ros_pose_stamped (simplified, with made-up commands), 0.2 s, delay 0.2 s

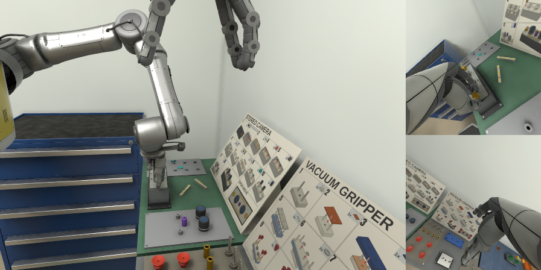R 569 -336 498, 0 0 -100, 100 0 0, 104, tips 9 -10 133, 25 112 135, 7 113 135, -11 113 131. L 528 90 87, 0 0 -100, -7 -100 0, 19, tips 15 -31 133, 26 -66 135, 5 -68 135, -11 -47 60. Base. Camera 516 -672 509, 19 93 -32, 98 -19 4
right_pose: {position: {x: 0.5693, y: -0.3363, z: 0.4984}, orientation: {x: -0.707, y: -0.707, z: 0.001, w: 0.001}}
right_gripper: {position: 0.1037}
right_thumb: {thumb_x: 0.0088, thumb_y: -0.0100, thumb_z: 0.1331}
right_index: {index_x: 0.0249, index_y: 0.1123, index_z: 0.1349}
right_middle: {middle_x: 0.0065, middle_y: 0.1127, middle_z: 0.1353}
right_ring: {ring_x: -0.0114, ring_y: 0.1131, ring_z: 0.1313}
left_pose: {position: {x: 0.5275, y: 0.0897, z: 0.0871}, orientation: {x: -0.999, y: 0.034, z: 0.000, w: 0.002}}
left_gripper: {position: 0.0193}
left_thumb: {thumb_x: 0.0155, thumb_y: -0.0314, thumb_z: 0.1334}
left_index: {index_x: 0.0258, index_y: -0.0663, index_z: 0.1350}
left_middle: {middle_x: 0.0048, middle_y: -0.0675, middle_z: 0.1348}
left_ring: {ring_x: -0.0107, ring_y: -0.0470, ring_z: 0.0603}
base: {forward: 0.0000, left: 0.0000, turn_left: 0.000}

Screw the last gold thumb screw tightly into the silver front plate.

right_pose: {position: {x: 0.5693, y: -0.3366, z: 0.4983}, orientation: {x: -0.707, y: -0.707, z: 0.001, w: 0.001}}
left_pose: {position: {x: 0.5279, y: 0.0902, z: 0.0901}, orientation: {x: -0.993, y: -0.114, z: -0.003, w: 0.001}}
left_gripper: {position: 0.0206}
left_thumb: {thumb_x: 0.0158, thumb_y: -0.0321, thumb_z: 0.1333}
left_index: {index_x: 0.0258, index_y: -0.0687, index_z: 0.1350}
left_middle: {middle_x: 0.0053, middle_y: -0.0689, middle_z: 0.1348}
left_ring: {ring_x: -0.0106, ring_y: -0.0449, ring_z: 0.0675}
